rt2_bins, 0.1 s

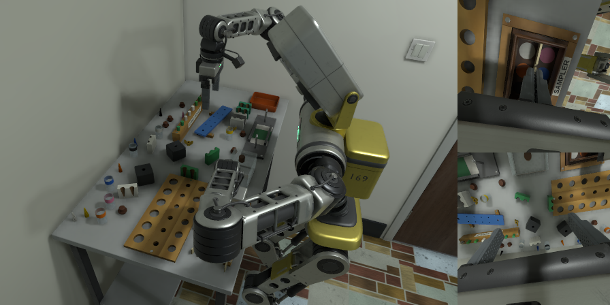R 395 -79 313, 0 0 -100, 0 100 0, 110. L 280 129 40, -1 -21 -98, -100 7 0, 2. Base. Camera 179 792 833, 13 -76 -64, -97 -22 6

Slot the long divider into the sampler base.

0 128 128 128 128 128 128 0 128 128 128 128 128 128 223 128 128 128
